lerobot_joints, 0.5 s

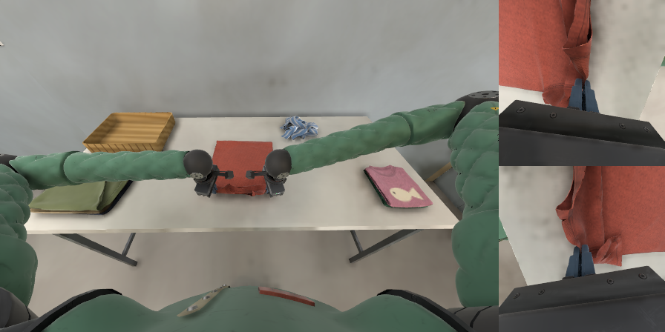R joints 89 41 -112 137 60 -74 -2, 518 -78 852, 20 5 -98, 95 23 20, 2. L joints 68 53 -90 139 57 -85 -17, 518 146 851, 20 -5 -98, -95 23 -20, 3. Torso joints 668. Base. Head 0 48. Camera 141 1 1425, 66 0 -75, 0 -100 0
{"right_j1.pos": 89.5, "right_j2.pos": 40.7, "right_j3.pos": -112.2, "right_j4.pos": 136.7, "right_j5.pos": 60.3, "right_j6.pos": -74.2, "right_j7.pos": -1.9, "right_grip.pos": 2, "left_j1.pos": 68.0, "left_j2.pos": 52.8, "left_j3.pos": -89.6, "left_j4.pos": 138.7, "left_j5.pos": 56.6, "left_j6.pos": -85.4, "left_j7.pos": -16.7, "left_grip.pos": 3, "t1.pos": 668.0, "forward.pos": 0.0, "left.pos": 0.0, "turn_left.pos": 0.0, "pan.pos": 0.1, "tilt.pos": 47.9}

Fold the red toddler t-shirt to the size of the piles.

{"right_j1.pos": 87.8, "right_j2.pos": 40.8, "right_j3.pos": -115.4, "right_j4.pos": 137.6, "right_j5.pos": 53.4, "right_j6.pos": -72.0, "right_j7.pos": -3.2, "right_grip.pos": 1, "left_j1.pos": 65.8, "left_j2.pos": 53.6, "left_j3.pos": -92.0, "left_j4.pos": 139.3, "left_j5.pos": 50.7, "left_j6.pos": -82.4, "left_j7.pos": -20.1, "left_grip.pos": 5, "t1.pos": 665.8, "forward.pos": 0.0, "left.pos": 0.0, "turn_left.pos": 0.0, "pan.pos": 0.1, "tilt.pos": 47.8}
